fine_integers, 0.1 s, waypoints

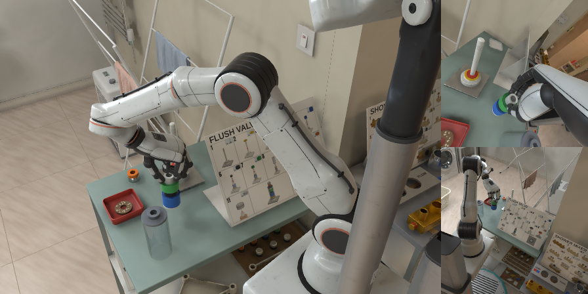R 592 102 185, 1 0 -100, -33 -94 -1, 22, tips 21 47 176, 34 91 178, 9 88 176, -14 61 79, -31 59 72. Base. Camera -233 575 1035, 60 -50 -62, -65 -76 -3
59186,10159,18508,-30927,5225,-193,2166,2134,4685,17551,3377,9123,17786,867,8840,17627,-1402,6101,7921,-3104,5900,7204,0,0,0

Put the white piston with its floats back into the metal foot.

60051,9222,23220,-30882,5695,-137,646,2534,7585,16451,3077,7323,17186,767,7640,17127,-1421,6145,7884,-3052,5894,7210,-2,12,9
